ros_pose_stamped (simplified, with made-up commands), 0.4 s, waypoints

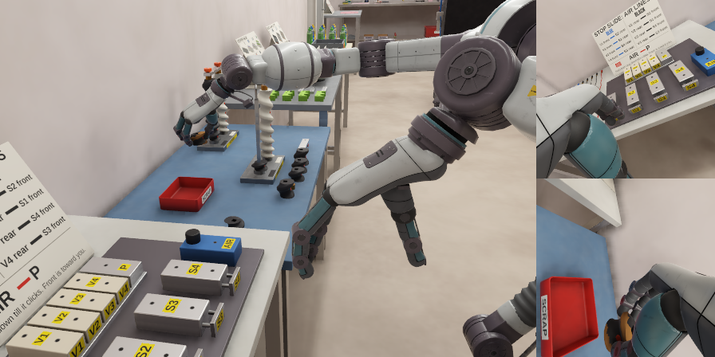R 898 -539 208, 23 -44 -87, 87 49 -1, 38, tips 21 25 153, 34 83 154, 9 84 154. L 543 346 329, 0 1 -100, -100 0 0, 119, tips 22 14 152, 30 -130 154, 6 -130 154. Base. Camera 650 850 664, 2 -92 -40, -100 0 -4
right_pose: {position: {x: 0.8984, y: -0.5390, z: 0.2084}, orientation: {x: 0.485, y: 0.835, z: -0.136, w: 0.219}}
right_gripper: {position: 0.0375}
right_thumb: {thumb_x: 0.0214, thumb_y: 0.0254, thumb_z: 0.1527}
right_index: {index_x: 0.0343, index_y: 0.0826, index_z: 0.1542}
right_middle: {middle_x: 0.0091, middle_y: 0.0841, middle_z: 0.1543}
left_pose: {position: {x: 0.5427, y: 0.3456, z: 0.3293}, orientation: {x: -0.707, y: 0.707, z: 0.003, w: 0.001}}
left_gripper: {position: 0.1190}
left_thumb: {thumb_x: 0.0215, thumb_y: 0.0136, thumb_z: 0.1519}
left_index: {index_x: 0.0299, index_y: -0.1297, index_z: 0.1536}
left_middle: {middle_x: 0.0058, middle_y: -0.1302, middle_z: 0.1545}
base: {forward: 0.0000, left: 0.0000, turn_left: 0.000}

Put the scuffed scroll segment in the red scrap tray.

right_pose: {position: {x: 0.9470, y: -0.5037, z: 0.0944}, orientation: {x: 0.458, y: 0.850, z: -0.127, w: 0.227}}
right_gripper: {position: 0.0233}
right_thumb: {thumb_x: 0.0221, thumb_y: 0.0372, thumb_z: 0.1507}
right_index: {index_x: 0.0326, index_y: 0.0755, index_z: 0.1526}
right_middle: {middle_x: 0.0090, middle_y: 0.0772, middle_z: 0.1522}
left_pose: {position: {x: 0.5426, y: 0.3455, z: 0.3291}, orientation: {x: -0.707, y: 0.707, z: 0.002, w: 0.000}}
base: {forward: 0.0001, left: 0.0000, turn_left: 0.000}
